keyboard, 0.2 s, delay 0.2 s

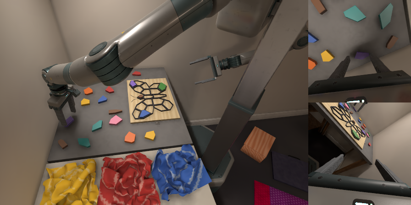R 299 634 959, -91 41 3, -27 -66 71, 128. L -398 663 566, -9 100 2, -16 1 -99, 78. Base. Camera 691, 3 69 72, 100 -5 0

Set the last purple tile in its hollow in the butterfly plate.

L> f1
